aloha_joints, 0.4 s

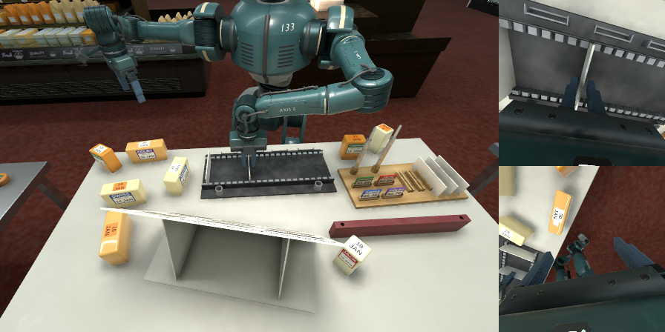R joints 109 96 -88 122 -80 108 -118, 300 -422 233, 0 1 -100, -56 -83 -1, 110. L joints 88 13 -103 101 85 -78 -77, 382 -12 56, 0 0 -100, -25 97 0, 18. Torso joints 420. Base. Camera 894 108 595, -67 -15 -73, -20 98 -2
[1.534, 0.231, -1.789, 1.767, 1.491, -1.354, -1.338, 0.17, 1.904, 1.668, -1.540, 2.128, -1.390, 1.889, -2.058, 1.00, 0.420, 0.000, 0.000, 0.000]

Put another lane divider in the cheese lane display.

[1.622, 0.345, -1.710, 1.857, 1.584, -1.438, -1.378, 0.17, 1.904, 1.667, -1.540, 2.129, -1.389, 1.890, -2.056, 1.00, 0.420, 0.000, 0.000, 0.000]
